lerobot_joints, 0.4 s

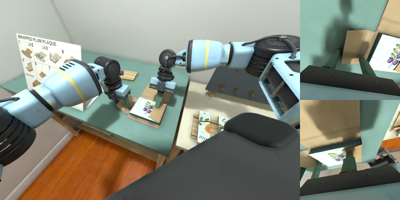R joints 125 49 -108 96 -55 76 -94, 466 -209 881, -34 38 -86, -74 -67 -1, 0. L joints 114 -3 -90 58 90 -87 11, 562 -54 859, -6 -5 -100, -75 -66 8, 59. Torso joints 381. Base. Head -26 49. Camera 191 -33 1281, 59 -29 -75, -44 -90 0
{"right_j1.pos": 125.3, "right_j2.pos": 48.7, "right_j3.pos": -108.1, "right_j4.pos": 95.6, "right_j5.pos": -55.0, "right_j6.pos": 76.2, "right_j7.pos": -94.3, "right_grip.pos": 0, "left_j1.pos": 113.7, "left_j2.pos": -2.5, "left_j3.pos": -90.0, "left_j4.pos": 57.7, "left_j5.pos": 90.1, "left_j6.pos": -86.7, "left_j7.pos": 11.4, "left_grip.pos": 53, "t1.pos": 381.1, "forward.pos": 0.0, "left.pos": 0.0, "turn_left.pos": 0.0, "pan.pos": -25.9, "tilt.pos": 48.8}

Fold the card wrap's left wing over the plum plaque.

{"right_j1.pos": 124.3, "right_j2.pos": 48.6, "right_j3.pos": -108.9, "right_j4.pos": 95.6, "right_j5.pos": -56.4, "right_j6.pos": 75.1, "right_j7.pos": -94.4, "right_grip.pos": 0, "left_j1.pos": 114.6, "left_j2.pos": -2.7, "left_j3.pos": -88.3, "left_j4.pos": 58.4, "left_j5.pos": 91.5, "left_j6.pos": -88.3, "left_j7.pos": 12.4, "left_grip.pos": 54, "t1.pos": 380.5, "forward.pos": -0.1, "left.pos": -0.1, "turn_left.pos": 0.0, "pan.pos": -25.8, "tilt.pos": 48.8}
